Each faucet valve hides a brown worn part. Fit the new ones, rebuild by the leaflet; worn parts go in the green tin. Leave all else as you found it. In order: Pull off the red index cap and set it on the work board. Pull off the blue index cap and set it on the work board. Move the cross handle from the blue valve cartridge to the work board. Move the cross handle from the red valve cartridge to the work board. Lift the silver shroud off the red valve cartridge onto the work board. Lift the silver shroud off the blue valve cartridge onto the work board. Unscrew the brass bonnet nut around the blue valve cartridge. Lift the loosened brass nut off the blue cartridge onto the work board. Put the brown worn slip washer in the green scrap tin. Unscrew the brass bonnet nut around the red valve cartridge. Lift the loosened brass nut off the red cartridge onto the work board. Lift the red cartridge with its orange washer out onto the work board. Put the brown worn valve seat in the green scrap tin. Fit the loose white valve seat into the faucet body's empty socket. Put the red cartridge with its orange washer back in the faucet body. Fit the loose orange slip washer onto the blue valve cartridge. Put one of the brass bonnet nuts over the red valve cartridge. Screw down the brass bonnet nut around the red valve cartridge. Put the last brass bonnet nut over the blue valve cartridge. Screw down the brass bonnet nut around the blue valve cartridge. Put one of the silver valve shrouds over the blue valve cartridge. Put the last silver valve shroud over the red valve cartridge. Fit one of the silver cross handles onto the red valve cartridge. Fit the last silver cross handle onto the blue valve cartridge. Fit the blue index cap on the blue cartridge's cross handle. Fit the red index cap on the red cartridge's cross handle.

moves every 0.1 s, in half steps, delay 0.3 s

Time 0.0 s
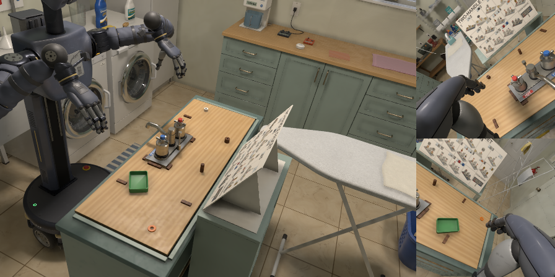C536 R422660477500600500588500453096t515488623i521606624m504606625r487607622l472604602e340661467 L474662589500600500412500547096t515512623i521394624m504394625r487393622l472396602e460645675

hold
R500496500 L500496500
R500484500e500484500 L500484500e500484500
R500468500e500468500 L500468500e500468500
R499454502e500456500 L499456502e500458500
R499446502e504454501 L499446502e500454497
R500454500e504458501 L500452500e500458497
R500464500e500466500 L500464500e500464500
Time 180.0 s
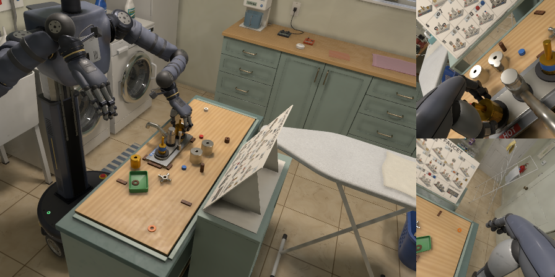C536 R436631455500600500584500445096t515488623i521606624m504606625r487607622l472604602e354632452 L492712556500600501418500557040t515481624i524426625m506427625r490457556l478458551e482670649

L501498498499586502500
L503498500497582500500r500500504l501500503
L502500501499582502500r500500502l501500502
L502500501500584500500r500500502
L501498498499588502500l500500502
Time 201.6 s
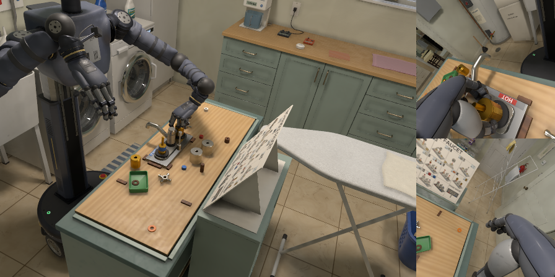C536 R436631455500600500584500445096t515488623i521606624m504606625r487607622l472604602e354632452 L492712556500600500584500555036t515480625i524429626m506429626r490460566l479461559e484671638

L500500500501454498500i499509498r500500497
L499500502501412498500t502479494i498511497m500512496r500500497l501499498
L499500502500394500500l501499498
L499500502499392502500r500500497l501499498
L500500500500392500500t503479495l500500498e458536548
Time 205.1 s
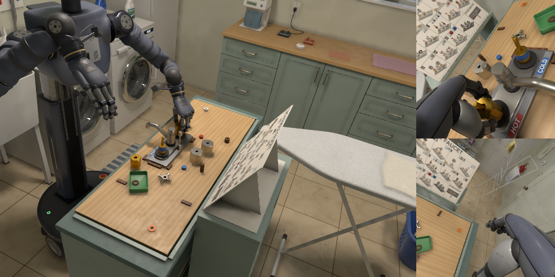C536 R436631455500600500584500445096t515488623i521606624m504606625r487607622l472604602e354632452 L492711557500600500438500578033t515477624i524429626m506429625r490460558l479461553e469685654

L502498501t501479495r499499499l500499499
L500480500
L500458500
L500428500r500498499l500499500
L500406500
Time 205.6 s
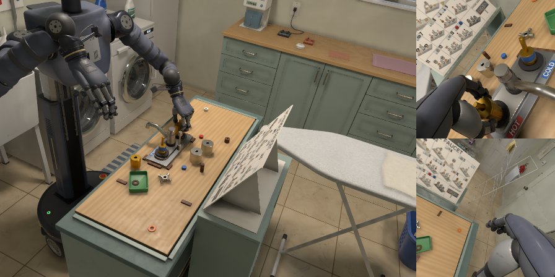C536 R436631455500600500584500445096t515488623i521606624m504606625r487607622l472604602e354632452 L492711557499600500434500575033t515478624i524429625m506429625r490459556l478459551e468687652

L502410504
L505432509
L523468526
L540500546
L552528563
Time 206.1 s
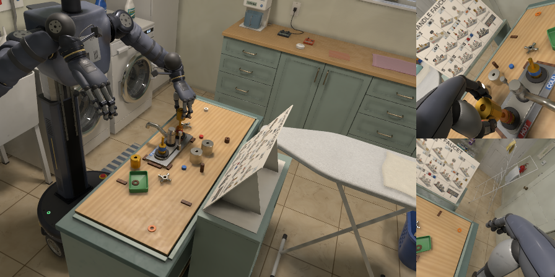C536 R436631455500600500584500445096t515488623i521606624m504606625r487607622l472604602e354632452 L493692557500600500434500575033t515478624i524429625m506429625r490457556l478458551e474682647

L559548571
L560562569
L558570565
L552576560
L549580558
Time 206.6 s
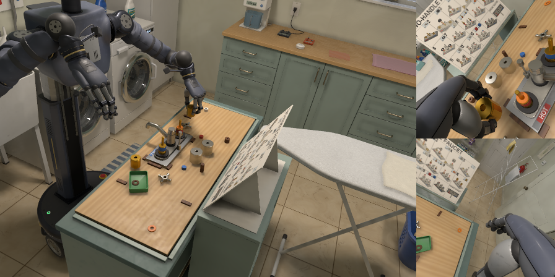C536 R436631455500600500584500445096t515488623i521606624m504606625r487607622l472604602e354632452 L505696571499600500434500575033t515478624i524429625m506429625r490457556l478458551e472678660

L539576545
L527568531
L513550515501500498500
L504532505t502481496i498509498m500509498
L500516500t501492499i499504499m500504499
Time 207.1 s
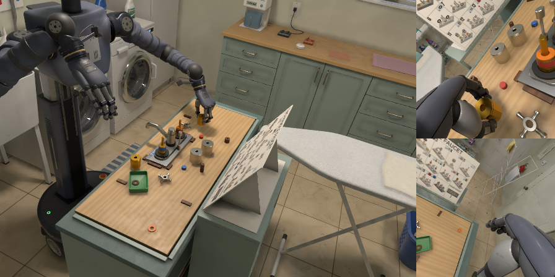C536 R436631455500600500584500445096t515488623i521606624m504606625r487607622l472604602e354632452 L517716585499600500434500576033t514478624i524430625m506429625r490457556l478458551e465676674

Lt500501500i500499500m500499500
L497502500t500502500i501498500m500498500
Lt500503500i500497500m500497500
Lt500503500i500496500m500496500
Lt500505500i500494500m500494500r500502504l501502502
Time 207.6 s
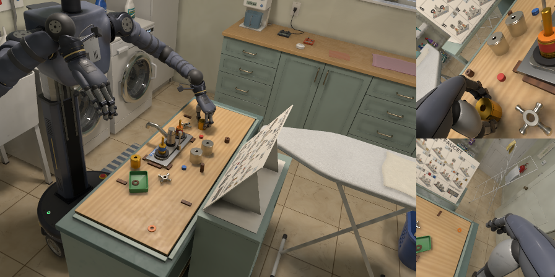C536 R436631455500600500584500445096t515488623i521606624m504606625r487607622l472604602e354632452 L519723587500600500434500576037t514479625i524428626m506428626r490457556l478458551e463677674

Li500496500m500496500l500501503
Lr500502507l501502506
L500498500t501501500l500500504
L500480500i499500500r500500504l500500502
L500458500t501497500i499502500m500503500r500500504l500501503
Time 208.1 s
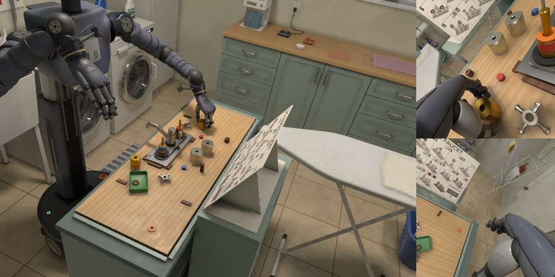C536 R436631455500600500584500445096t515488623i521606624m504606625r487607622l472604602e354632452 L518723587500600500434500575048t514485625i524422626m506421626r490459560l478460554e463677674

L496440495t500495499m500503499r500500502
L490432490t500498500i500502500m500502500r500500502
L478428476
L465430457
L453438443
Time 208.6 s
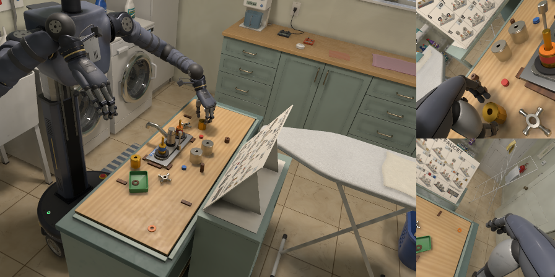C536 R436631455500600500584500445096t515488623i521606624m504606625r487607622l472604602e354632452 L518714586500600500434500575043t515482624i523424626m506424625r490460565l478461559e464675675

L447446438
L445454434
L441462432
L441474432
L443488436
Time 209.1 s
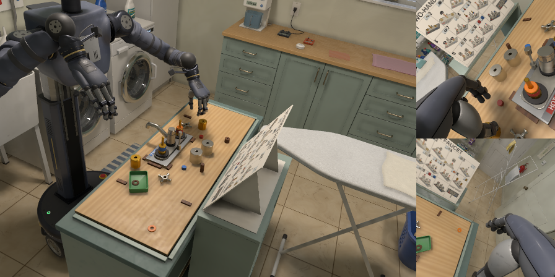C536 R436631455500600500584500445096t515488623i521606624m504606625r487607622l472604602e354632452 L507697573500600500434500575044t515483625i524424626m506424626r490460566l478461559e470676666

L455506450
L472524468
L487522485
L497510498
hold
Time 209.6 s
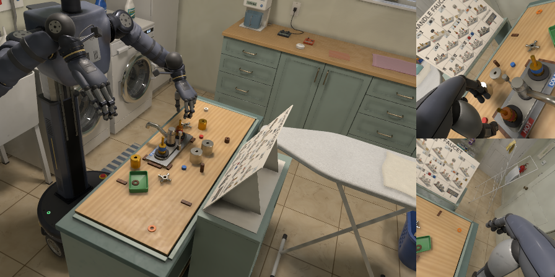C536 R436631455500600500584500445096t515488623i521606624m504606625r487607622l472604602e354632452 L493695557500600501434500575044t515483625i524424626m506424626r490460566l478461559e474682648

hold
L500528500t500501500i500499500m500499500
L498556499
L499570502
L500564500t500496500i500505500m500505500
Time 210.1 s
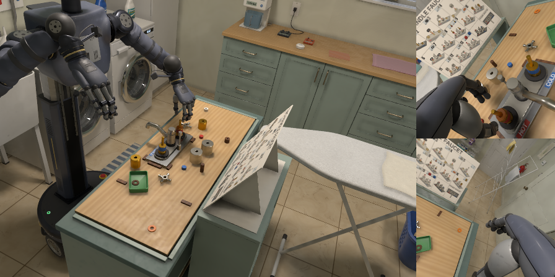C536 R436631455500600500584500445096t515488623i521606624m504606625r487607622l472604602e354632452 L492698556500600500434500575044t515483625i524424626m506424626r490460566l478461559e473683648

L500550500t500488500i500513500m500513500
L498530499t500488500m500513500
L500514500t500489500i500506500m500506500
Lt500499499m500502499
Lt501494498i499503499m500504498r500500499l501500499
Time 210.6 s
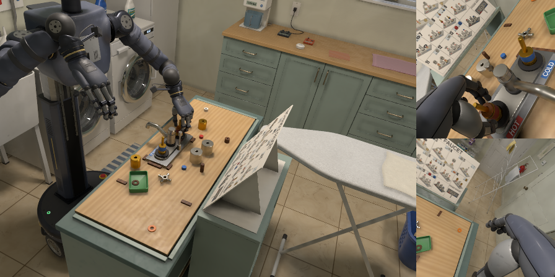C536 R436631455500600500584500445096t515488623i521606624m504606625r487607622l472604602e354632452 L492712556500600501434499576030t515476625i524432626m506431626r490460566l478461559e468687651

L500502500t501489497i499506498m500507497r500500497l501500497
Lt501486496i499507498m500508497
Lr500500497
L500498500t501485496i499507498r500500497l501499497
L500480500
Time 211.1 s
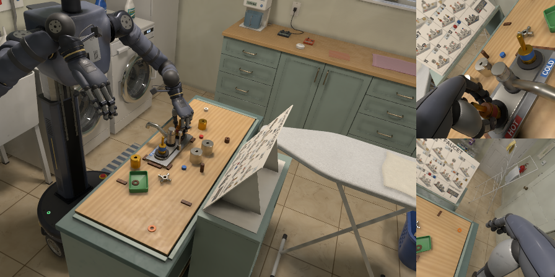C536 R436631455500600500584500445096t515488623i521606624m504606625r487607622l472604602e354632452 L492713556500600500434500576025t515474624i524435625m507434625r490460564l479461557e467688652

L504462501r500500497
L520454497r500500497l500500498
L541458496
L569472493r500499497l500500498
L591488490
L601504487
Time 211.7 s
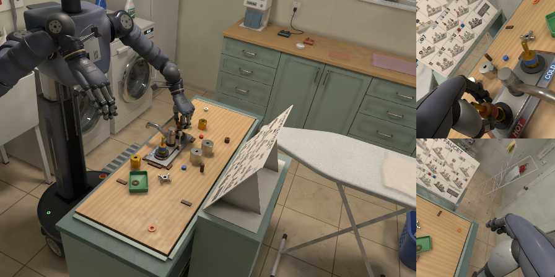C536 R436631455500600500584500445096t515488623i521606624m504606625r487607622l472604602e354632452 L495706556500600500434500575024t515474624i524435625m507434625r490460559l479460553e471685649

L601514487r499499499l500499499
L597528489498500499500
L591538490
L573552491r500498499l500499500
L552560495
